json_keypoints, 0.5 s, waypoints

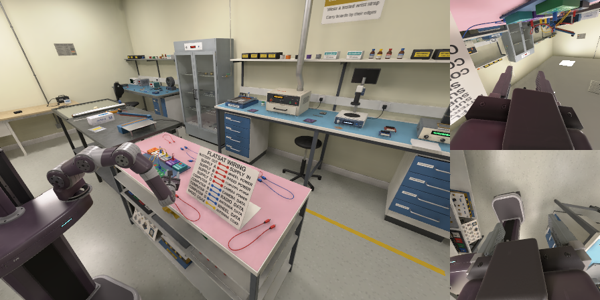R 310 -273 217, 0 0 -100, 0 -100 0, 94. L 361 526 144, -46 89 -4, -83 -42 37, 51. Base. Camera 978 -208 773, -32 82 -47, 94 34 -3
{"right": {"points": [310.3, -273.1, 336.7, 310.1, -216.2, 216.6, 310.2, -330.2, 216.7]}, "left": {"points": [416.3, 420.0, 149.0, 331.1, 511.3, 157.6, 390.2, 541.1, 130.9]}, "base": [0.0, 0.0, 0.000]}

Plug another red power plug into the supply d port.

{"right": {"points": [310.0, -273.1, 336.6, 309.9, -216.3, 216.6, 309.9, -330.3, 216.7]}, "left": {"points": [484.2, 403.7, 150.9, 373.8, 425.7, 96.0, 409.6, 487.5, 95.3]}}
